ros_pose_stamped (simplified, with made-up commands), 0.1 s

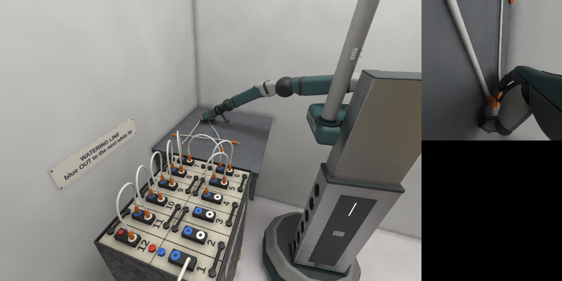R 399 751 842, 64 22 -73, -33 94 0, 10, tips 17 29 107, 18 64 108, 7 44 74. Base. Camera -823 465 1479, 82 18 -54, 21 -98 -1
pose: {position: {x: 0.3986, y: 0.7509, z: 0.8416}, orientation: {x: -0.156, y: 0.917, z: 0.061, w: 0.361}}
gripper: {position: 0.0096}
thumb: {thumb_x: 0.0173, thumb_y: 0.0291, thumb_z: 0.1066}
index: {index_x: 0.0179, index_y: 0.0640, index_z: 0.1077}
middle: {middle_x: 0.0065, middle_y: 0.0435, middle_z: 0.0743}
base: {forward: 0.0000, left: 0.0000, turn_left: 0.000}

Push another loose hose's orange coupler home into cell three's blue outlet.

pose: {position: {x: 0.3986, y: 0.7510, z: 0.8415}, orientation: {x: -0.156, y: 0.917, z: 0.061, w: 0.361}}
gripper: {position: 0.0059}
thumb: {thumb_x: 0.0175, thumb_y: 0.0311, thumb_z: 0.1065}
index: {index_x: 0.0179, index_y: 0.0590, index_z: 0.1077}
middle: {middle_x: 0.0065, middle_y: 0.0435, middle_z: 0.0744}
